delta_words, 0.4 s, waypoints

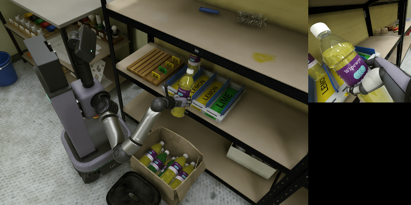R 145 818 794, 17 45 88, 96 13 -26, 59, tips 11 7 105, 17 78 106, 3 78 105, -11 79 102. Base. Camera 1521, 0 74 67, 100 0 0

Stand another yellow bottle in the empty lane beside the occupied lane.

R right 37 up 67 away 90 tipaway 9 cw 1 tipright 7 close 15t505526497i500486501m501493499r501492500 B500500500
